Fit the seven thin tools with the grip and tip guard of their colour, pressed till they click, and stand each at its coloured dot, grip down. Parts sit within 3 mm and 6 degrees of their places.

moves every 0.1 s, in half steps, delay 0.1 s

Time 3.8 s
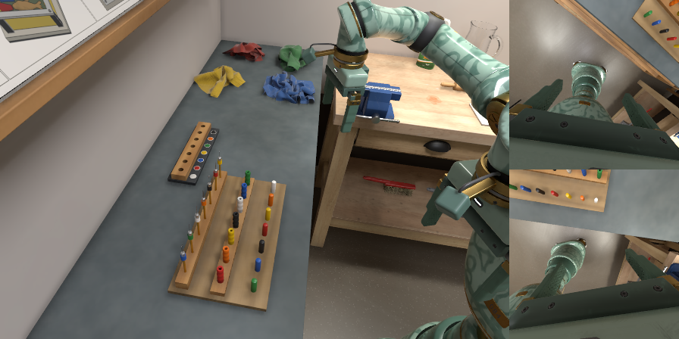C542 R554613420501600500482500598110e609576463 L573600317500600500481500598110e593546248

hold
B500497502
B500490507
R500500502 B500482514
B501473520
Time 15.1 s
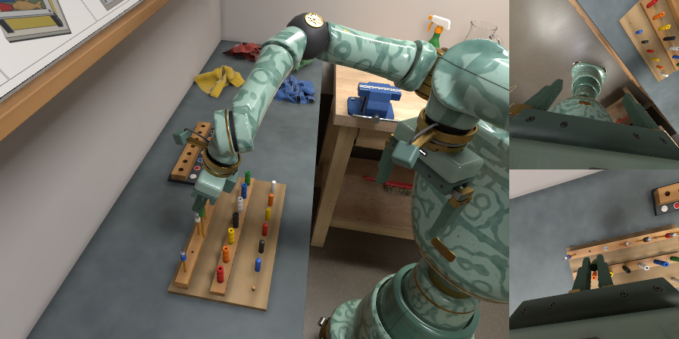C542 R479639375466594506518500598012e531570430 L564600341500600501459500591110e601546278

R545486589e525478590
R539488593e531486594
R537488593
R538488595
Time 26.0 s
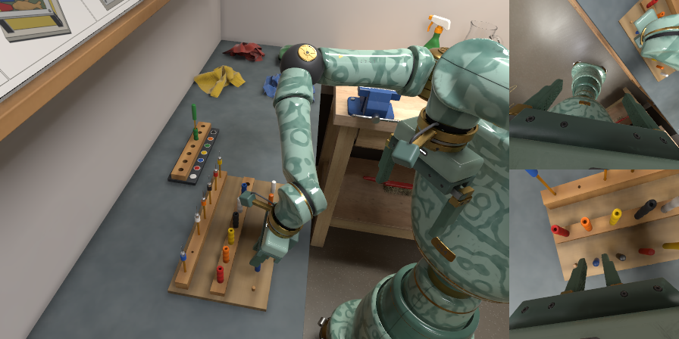C542 R509667361466594507519500598028e530582421 L564600341500600500459500591110e601545278

R504514500
R502528500
R502540500
R502536500
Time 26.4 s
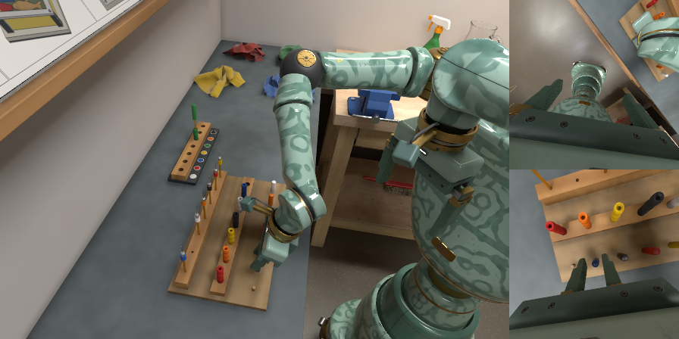C542 R509672361466594507519500598028e530584420 L564600341500600500459500591110e601545278

R502526502
R502512502
hold
hold
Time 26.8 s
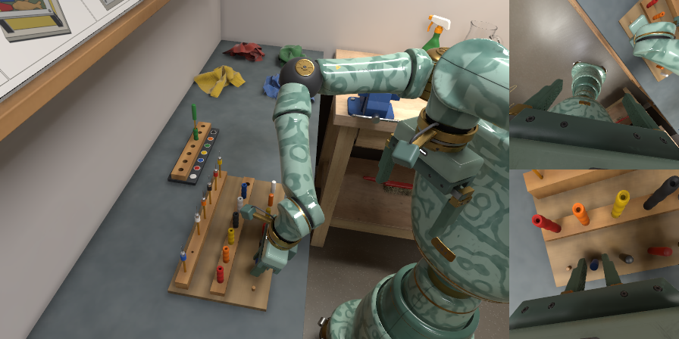C542 R510677361466594507519500598028e530588419 L564600341500600500459500591110e601545278

R500500500500500500472
hold
R500498500
hold
hold
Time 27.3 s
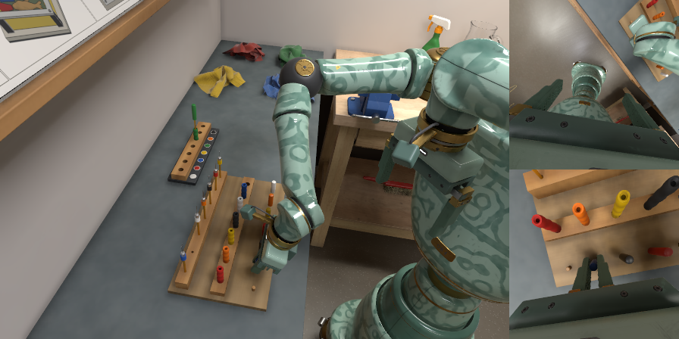C542 R509677361466594507519500598013e530588419 L564600341500600500459500591110e601545278

hold
R500482500e500482500
R498464500
R484450497
R468440497
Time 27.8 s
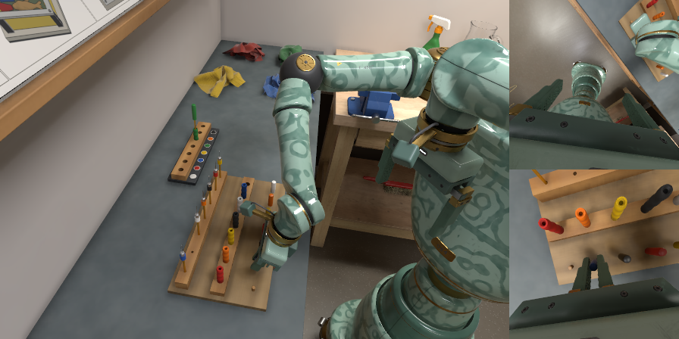C542 R509673361466594507519500598013e530585420 L564600341500600500459500591110e601545278

R445436492
R427436490
R421438490
R421438490
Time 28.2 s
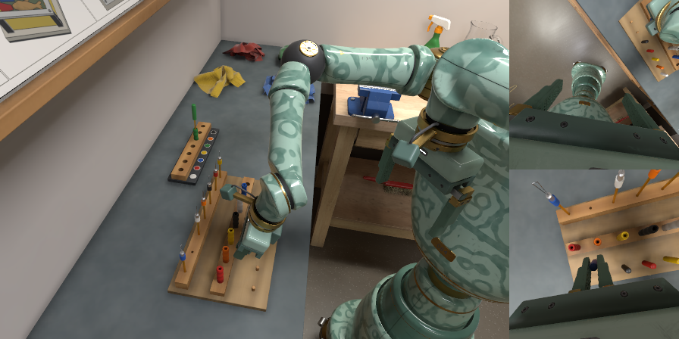C542 R497660359466594507519500598013e530579420 L564600341500600500459500591110e601545278

R421436490498500500500
R421440490
R427454490
R437470491
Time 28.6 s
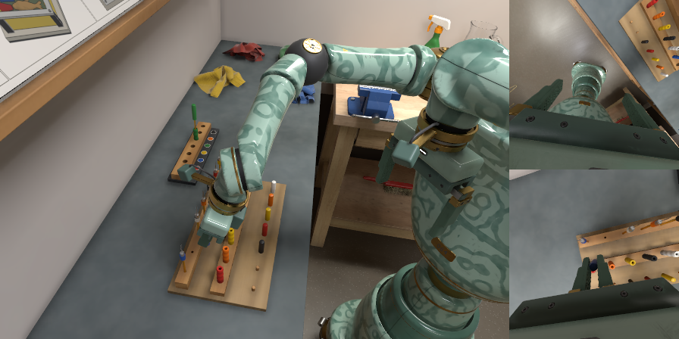C542 R479646357467594506519500598013e530578415 L564600341500600500459500591110e601545278

R455490493500500502500
R476506498
R490508501
R498504500
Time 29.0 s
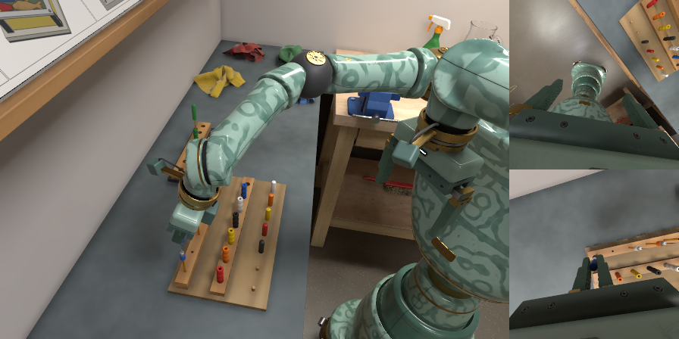C542 R469643355467594506519500598013e531581408 L564600341500600500459500591110e601545278

hold
hold
R502500500
hold
hold
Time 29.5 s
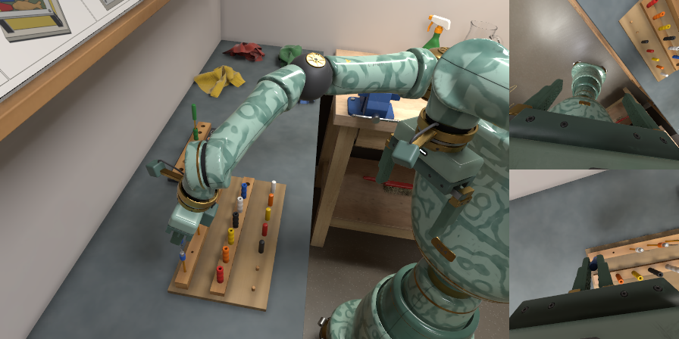C542 R468644355466594506518500598013e532581408 L564600341500600500459500591110e601545278

R502506496
R502512494
R502516494
R502516498
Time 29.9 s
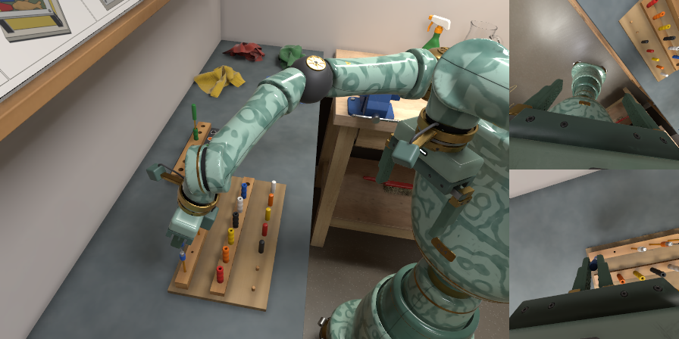C542 R469646354466594506519500598013e532582407 L564600341500600500459500591110e601545278

R500508502
R500502502
hold
hold
R502510500
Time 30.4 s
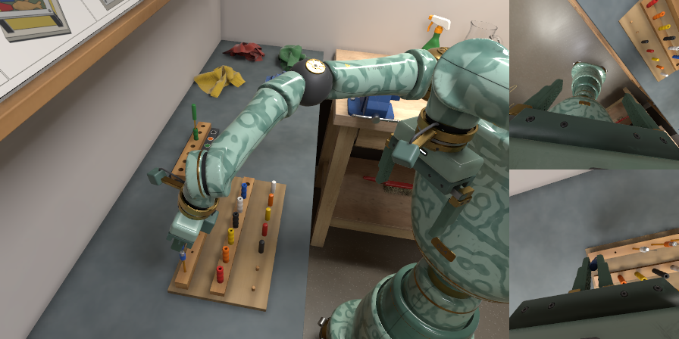C542 R468647354466594506518500598013e532583406 L564600341500600500459500591110e601545278

R502522502
R500526504
R498524504
R498528504
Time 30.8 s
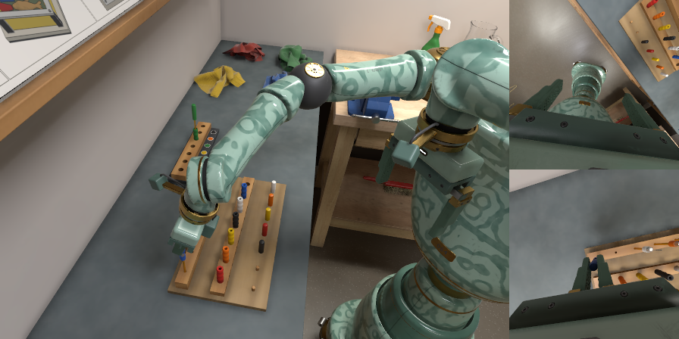C542 R469651354466594506518500598013e532586406 L564600341500600500459500591110e601545278

R500530504
R502522504
R500522502
hold
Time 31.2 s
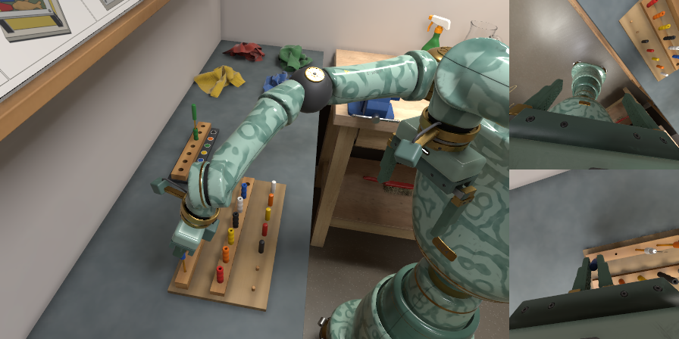C542 R468654355465594506518501598013e532588406 L565600341500600500459499591110e601545278

hold
R500506502
R500488502e498484500
R500458500
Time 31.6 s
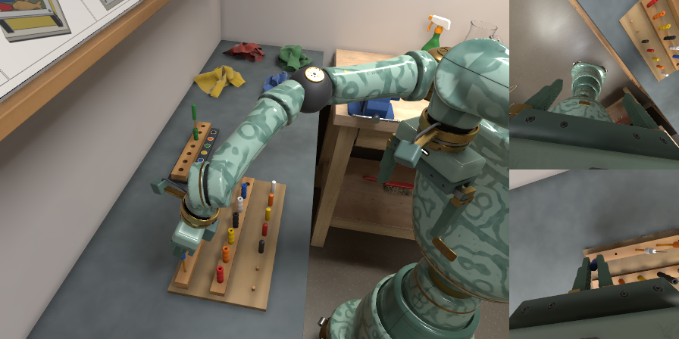C542 R468654355465594506518500598013e532588406 L565600341500600500459500591110e601545278

R504430502
R509432513
R516452529
R526474550
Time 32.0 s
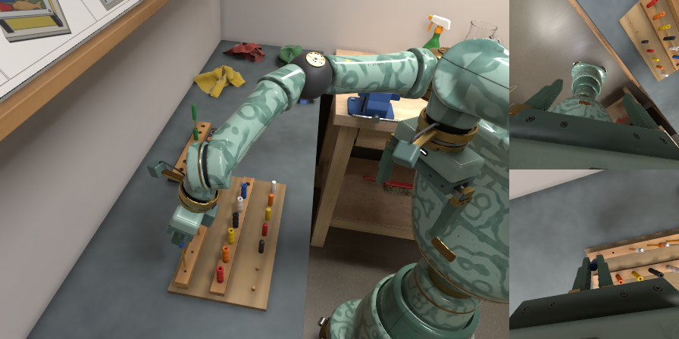C542 R469643356466594506518501598013e531580409 L565600341500600500459500591110e601545278

R536486569
R545488583
R549488586
R549490588e516476597
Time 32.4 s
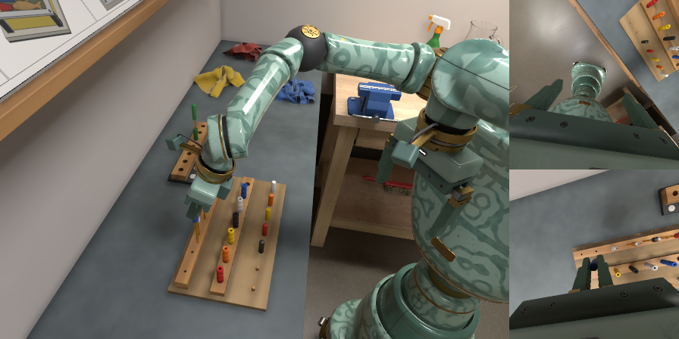C542 R476639370466594506518501598013e530574429 L564600341500600500459500591110e601545278

R547492589502500500500
R549492590
R549490590
R549490590
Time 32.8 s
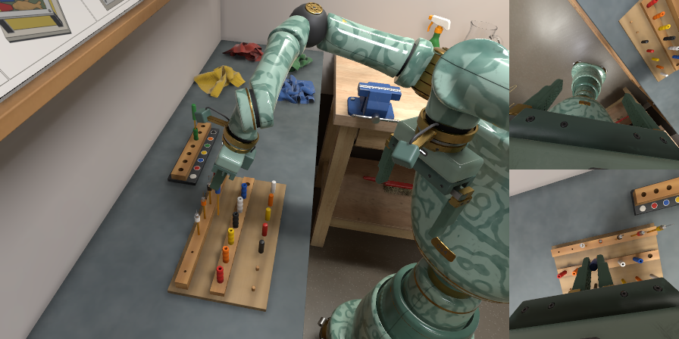C542 R487637389465594506518501598013e535570451 L564600341500600501459499591110e601545278

R547492589
R542496579
R537500565
R526506544
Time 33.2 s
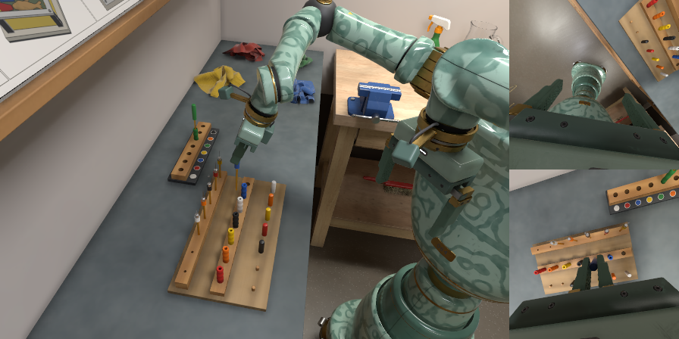C542 R497636408466594505518501598013e545572470 L564600341500600500459500591110e601545278

R514512525
R505510510
R500506502502500500500
hold
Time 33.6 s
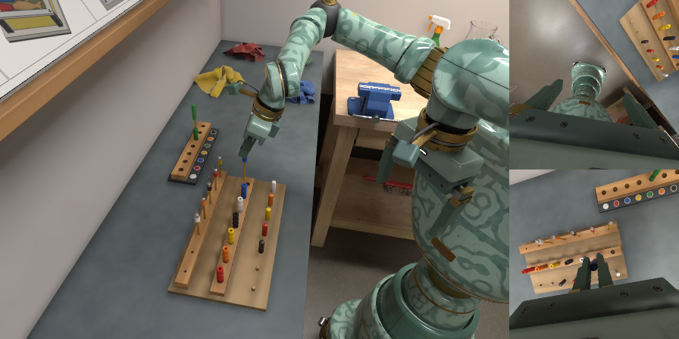C542 R501637414466594506518501598013e549575476 L564600341500600500459500591110e601545278

hold
hold
R502504502
R502510504
R502516504
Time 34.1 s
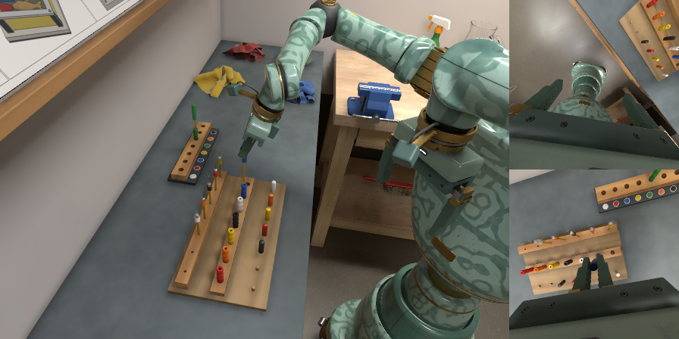C542 R501638414466594506518500598013e549575476 L564600341500600500459500591110e601545278

R500520502
R500530500
R500538500
R502538500
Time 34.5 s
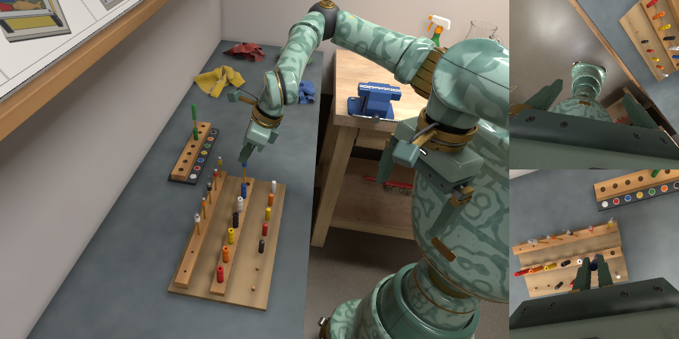C542 R501643415466594506518500598013e549577476 L564600341500600500459500591110e601545278

R500540502
R500542502
R498538502
R500524502
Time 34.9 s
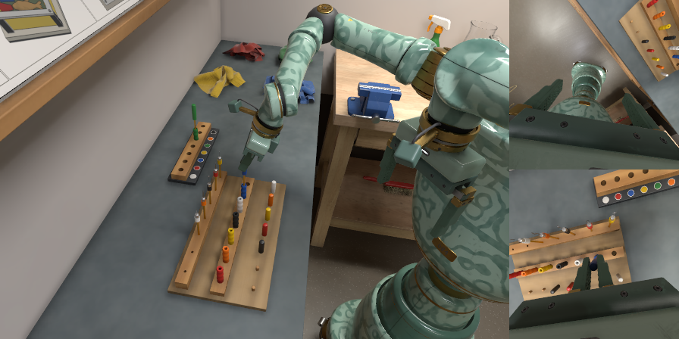C542 R501649415466594506518500598013e547579475 L565600341500600500459499591110e601545278

hold
hold
hold
R498504504
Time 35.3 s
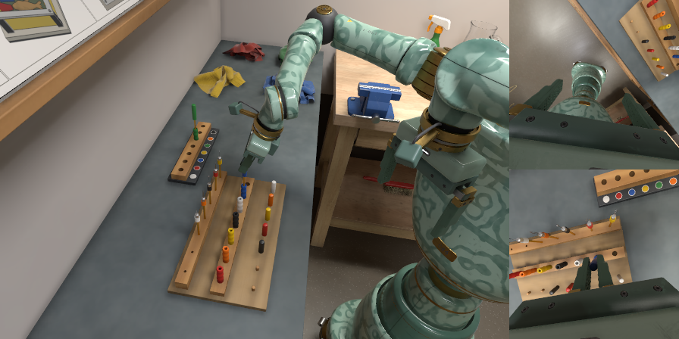C542 R501650414465594506518500598013e547579475 L565600341500600500459499591110e601545278

R500484504
R498454504e508480505 Le500500500
R498432506e511476507
R496446522e517488517
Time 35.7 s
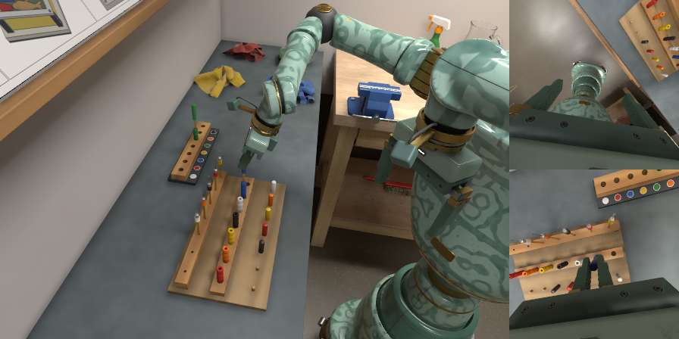C542 R500646415467594506518500598013e548577476 L564600341500600500459500591110e601545278

R487470545
R476490572
R465498591
R453502592
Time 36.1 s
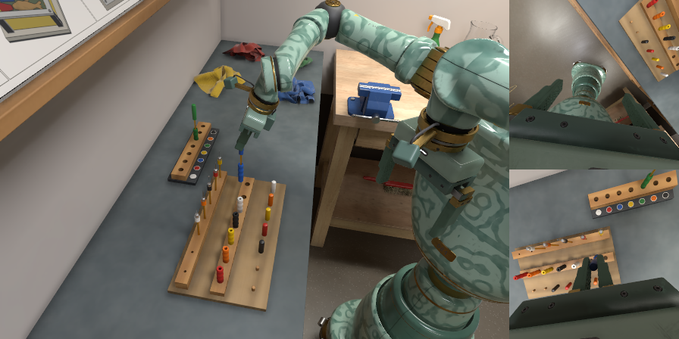C542 R498638422466594506518500598013e554578482 L564600341500600500459500591110e601545278

R438502583
R425502568
R414502555
R407502545
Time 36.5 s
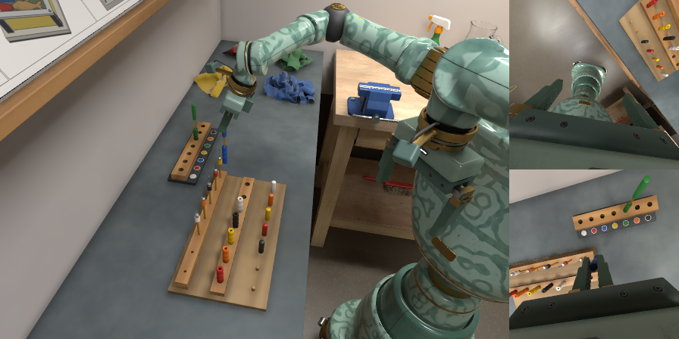C542 R484639443467594506518500598013e558581485 L565600341500600500459500591110e601545278

R407502541500500502500e452486456
R415502541
R429502540500500502500
R454510528
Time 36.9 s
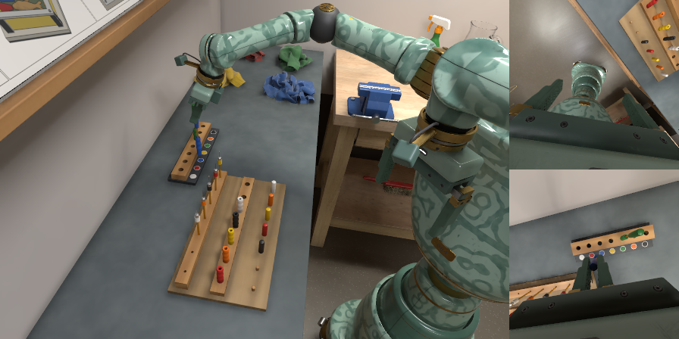C542 R464640453467594506518500598013e549579476 L564600341500600500459500591110e601545278

R477516514
R490510503
R498502498
hold
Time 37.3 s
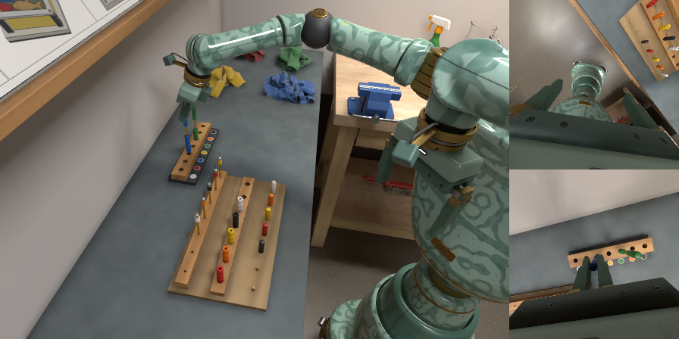C542 R457642457466594506518500598013e545580471 L564600341500600500459500591110e601545278

hold
R500500500
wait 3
R502502500
R502506502
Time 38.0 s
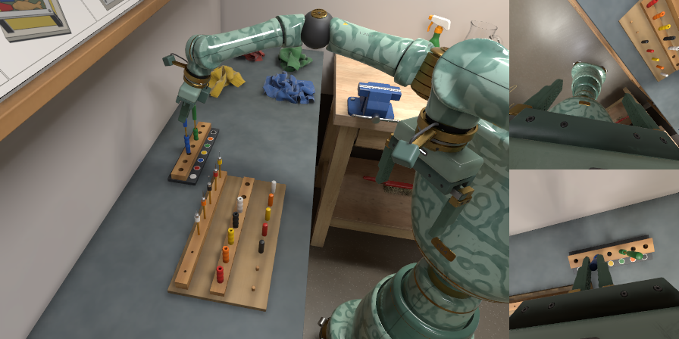C542 R457643457466594506518500598013e545580471 L564600341500600500459500591110e601545278

R502512502
R500516500
R500522500
R502526500
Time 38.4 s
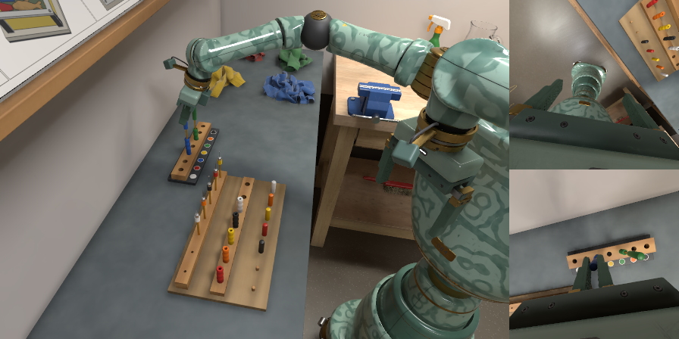C542 R457645457466594506518500598013e544581471 L564600341500600500459500591110e601545278

R502518500
hold
hold
hold
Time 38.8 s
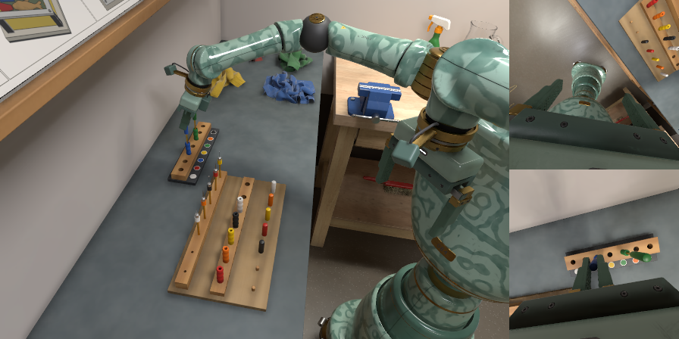C542 R457649457466594506518500598013e544583471 L564600341500600500459500591110e601545278

hold
R500500500500500500515
hold
hold
hold
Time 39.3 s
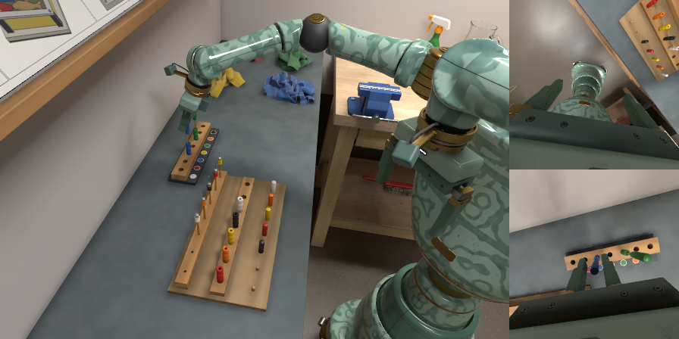C542 R457649457466594506518500598028e544583471 L564600341500600500459500591110e601545278

hold
hold
hold
R512486497
R526472494
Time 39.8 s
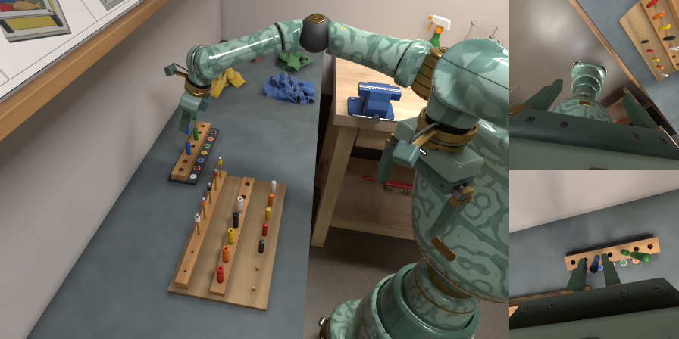C542 R457649457466594506518500598028e544583471 L564600341500600500459500591110e601545278

R539462489
R549462480
R549476456
R547494432e507490509
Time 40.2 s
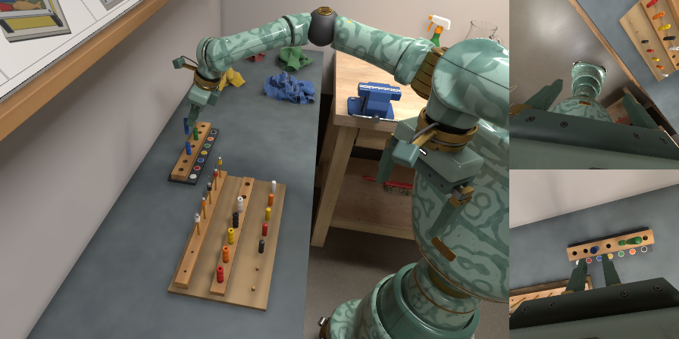C542 R465642455466594506518500598028e550580478 L564600341500600500459500591110e601545278

R548506418e498490498
R551510410e491492491
R551510408e483492483
R551510408e480490477
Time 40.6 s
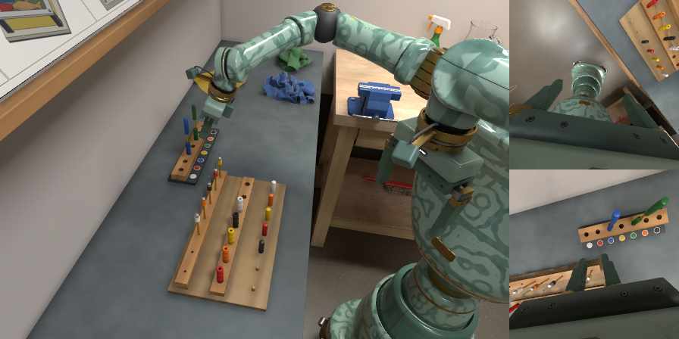C542 R475643438466594506518500598028e550579478 L564600341500600500459500591110e601545278

R553510406e476488470
R553512406500500500500e473488464
R551520408e466490454
R549528410e466492449
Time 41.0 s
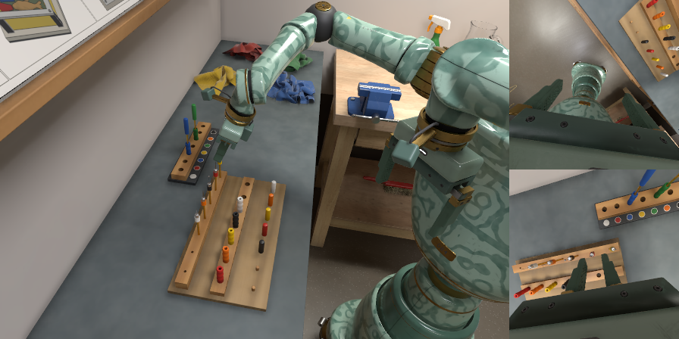C542 R485645420466594507518500598028e545576472 L564600341500600500459500591110e601545278

R547536414e465496441
R547540414
R549540414
R549540414
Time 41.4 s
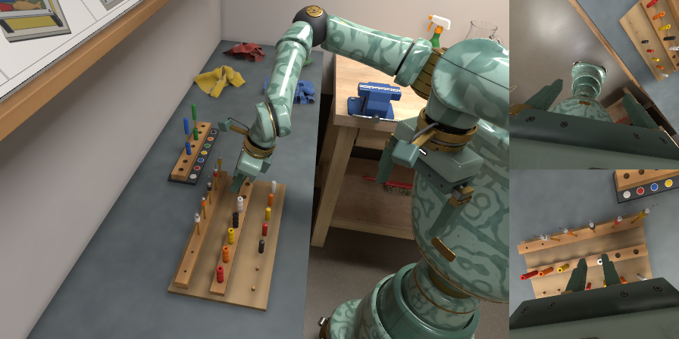C542 R496652401466594507519499598028e538575458 L564600341500600500459500591110e601545278

R548540416
R546540420
R537536435
R526532454
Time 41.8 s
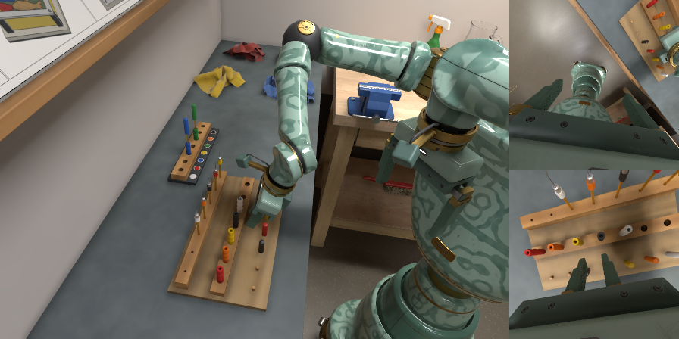C542 R508662380466594507519499598028e531578440 L564600341500600500459500591110e601545278

R514524477
R507516491
R504506498498500500500
R502502500
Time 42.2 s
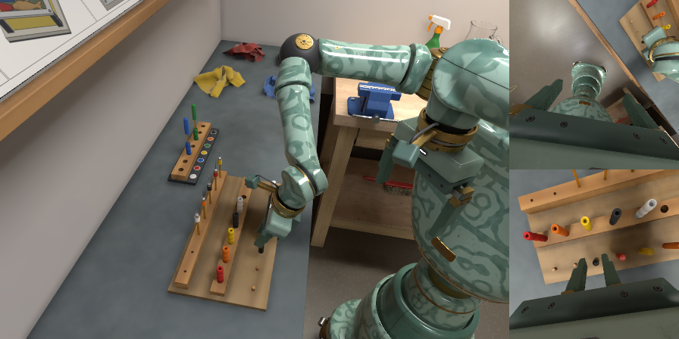C542 R512668374466594507519499598028e530581433 L564600341500600500459500591110e601545278

hold
hold
R500502502
R502508502
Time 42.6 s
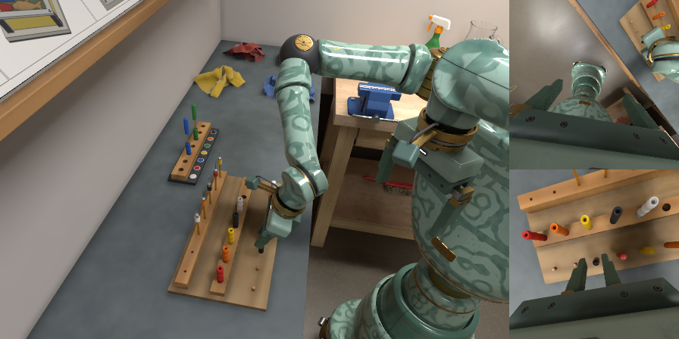C542 R512668373466594506519500598028e530582433 L564600341500600500459500591110e601545278

R502524502
R500538502
R500536502
R502526500
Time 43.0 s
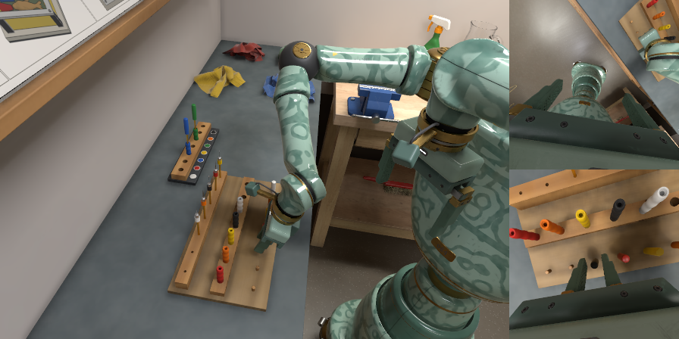C542 R512674374466594507519500598028e530585432 L564600341500600500459500591110e601545278

R502514500
hold
hold
R500498500500500500472
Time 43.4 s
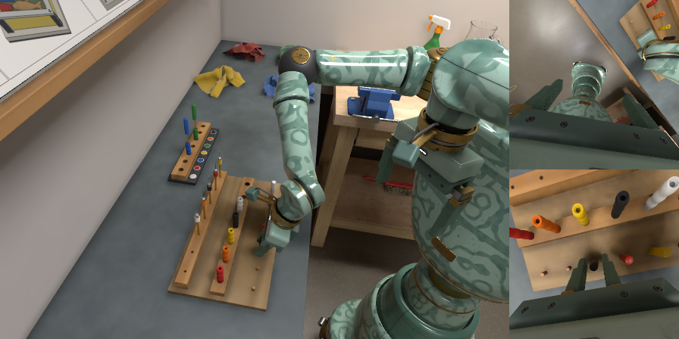C542 R512677374466594506519500598028e530588432 L564600341500600500459500591110e601545278

hold
hold
R502500502
hold
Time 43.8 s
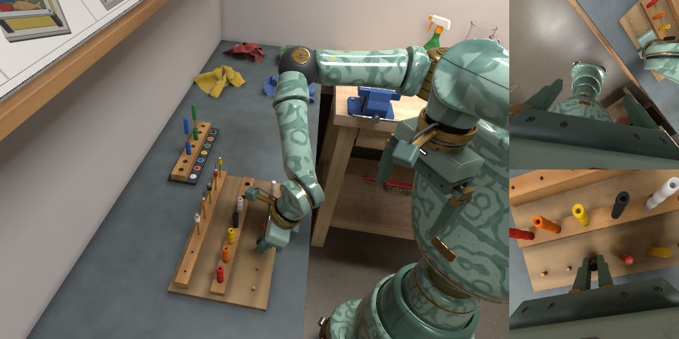C542 R512677374466594507519500598013e530588432 L564600341500600500459500591110e601545278

hold
hold
R500482500
R498462502e501470508
R485446515e504460522
